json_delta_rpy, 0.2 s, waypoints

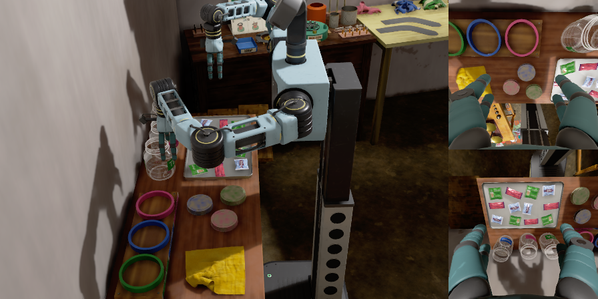R 335 -317 382, 0 0 -100, 0 100 0, 112, tips 19 -66 131, 19 66 131, -19 66 131, -19 -66 131. L 479 87 295, 0 0 -100, 0 -100 0, 101, tips 19 58 131, 19 -59 131, -19 -59 131, -19 59 131. Base. Camera 204 1459 1272, 6 -81 -59, -100 -3 -6

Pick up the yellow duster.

{"right": {"position": {"x": -0.6, "y": 1.4, "z": 0.6}}, "left": {"position": {"x": -20.4, "y": 39.5, "z": -27.9}, "rotation": {"roll": 0.0, "pitch": 0.1, "yaw": 0.5}, "grip": 0.74, "thumb": {"thumb_x": 0.0, "thumb_y": -10.7, "thumb_z": 0.0}, "index": {"index_x": 0.0, "index_y": 10.8, "index_z": 0.0}, "middle": {"middle_x": 0.0, "middle_y": 10.8, "middle_z": 0.0}, "ring": {"ring_x": 0.0, "ring_y": -10.8, "ring_z": 0.0}}}
